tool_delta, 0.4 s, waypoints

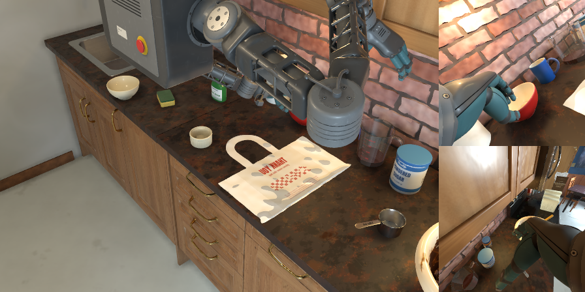R 420 512 1013, 25 87 43, 74 12 -66, 96, tips 15 -12 123, 21 106 124, 4 106 125, -13 107 122. L 276 958 1492, 45 88 15, -84 47 -26, 24, tips 15 -27 125, 21 -66 125, 4 -67 125, -12 -67 122. Base. Camera 1049, -1 61 79, 100 1 0

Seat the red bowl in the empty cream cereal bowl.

R500500500 L501506524500500500501t500501500m500500500r500500500 B500500500
